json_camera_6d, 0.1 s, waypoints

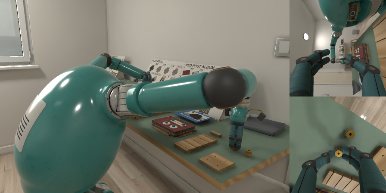R 337 172 776, 0 97 25, -45 22 -86, 17, tips 0 -16 146, 12 17 147, -12 18 147. L 16 -77 1179, 1 21 -98, 9 97 21, 39, tips 0 29 146, 12 -28 146, -12 -28 147. Base. Camera 378, 0 -97 -24
{"right": {"position": [0.337, 0.172, 0.776], "rotation": [0.891, 0.113, -0.439, -0.454, 0.224, -0.862], "gripper": 0.017, "thumb": [0.000, -0.016, 0.146], "index": [0.012, 0.017, 0.147], "middle": [-0.012, 0.018, 0.147]}, "left": {"position": [0.016, -0.077, 1.179], "rotation": [-0.996, 0.087, 0.006, 0.086, 0.975, 0.206], "gripper": 0.039, "thumb": [0.000, 0.029, 0.146], "index": [0.012, -0.028, 0.146], "middle": [-0.012, -0.028, 0.147]}, "base": [0.000, 0.000, 0.000]}

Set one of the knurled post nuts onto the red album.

{"right": {"position": [0.337, 0.172, 0.776], "rotation": [0.891, 0.113, -0.439, -0.454, 0.224, -0.862], "gripper": 0.000, "thumb": [0.000, -0.013, 0.146], "index": [0.012, 0.008, 0.147], "middle": [-0.012, 0.009, 0.147]}, "left": {"position": [0.016, -0.077, 1.179], "rotation": [-0.996, 0.085, 0.005, 0.085, 0.975, 0.204], "gripper": 0.039, "thumb": [0.000, 0.029, 0.145], "index": [0.012, -0.028, 0.147], "middle": [-0.012, -0.028, 0.147]}, "base": [0.000, 0.000, 0.000]}
